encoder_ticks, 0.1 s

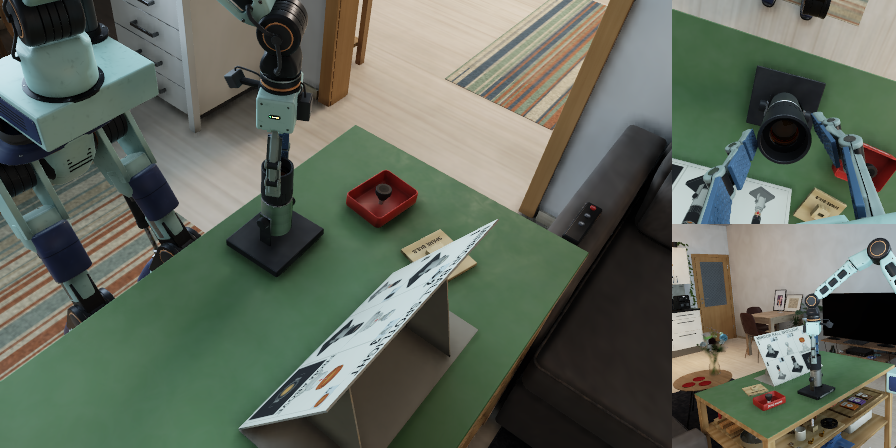R joints 13 28 33 106 -20 52 -2, 486 106 947, 0 -1 -100, -52 86 0, 73. Torso joints 340. Base. Camera 1016 -513 1670, -37 58 -72, 79 61 9
2196,2370,2426,3251,1824,2640,2028,73,340,0,0,2048

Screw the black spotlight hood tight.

2244,2384,2490,3254,1781,2648,1762,73,340,0,0,2048
